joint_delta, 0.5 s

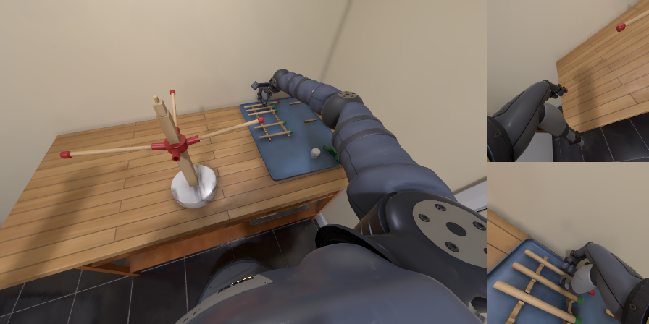R joints 82 38 -92 36 82 -35 13, 781 -447 34, 16 -3 -99, 97 -16 16, 16, tips 15 31 124, 24 62 126, 6 62 125, -10 40 66, -21 39 60. L joints 75 105 -51 127 93 -73 26, 380 419 234, 0 0 -100, -100 0 0, 96, tips 15 12 123, 21 -106 124, 4 -106 125, -13 -107 122, -28 -104 102. Torso joints 602. Base. Camera 119 -32 507, 56 -26 -78, -42 -91 0

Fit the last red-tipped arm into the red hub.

R503495467492528517498501t500499500r500500500l500500500 L501499502499501498500500 T499 B500500500
